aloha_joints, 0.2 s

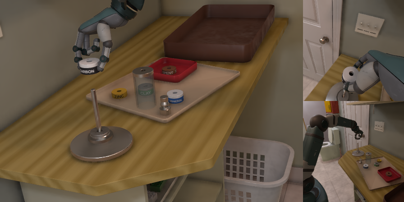R joints -15 27 79 29 42, 720 214 213, 14 45 -88, 96 -29 0, 25, tips 15 18 124, 16 73 125, 7 44 63. Torso joints 530. Base. Camera 374 1159 565, 20 -89 -42, -98 -17 -10
[-0.264, 0.466, 1.382, 0.502, 0.733, 0.26, 0.015, 0.018, 0.124, 0.016, 0.073, 0.125, 0.007, 0.044, 0.063, 0.530, 0.000, 0.000, 0.000]

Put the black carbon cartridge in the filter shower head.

[-0.268, 0.489, 1.430, 0.428, 0.737, 0.11, 0.016, 0.034, 0.121, 0.017, 0.057, 0.122, 0.007, 0.044, 0.064, 0.530, 0.000, 0.000, 0.000]
